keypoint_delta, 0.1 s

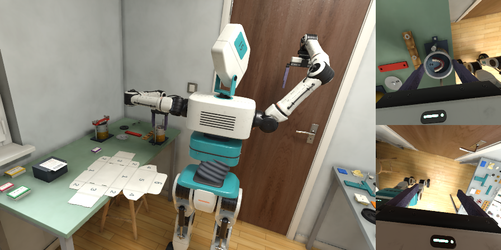R 651 209 1225, 0 100 0, 96 0 -28, 128. L -165 652 1512, 0 100 0, 93 0 -37, 91. Base. Camera 1566, 3 38 93, 100 -9 0

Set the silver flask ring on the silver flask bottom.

L500500500511500496489500505
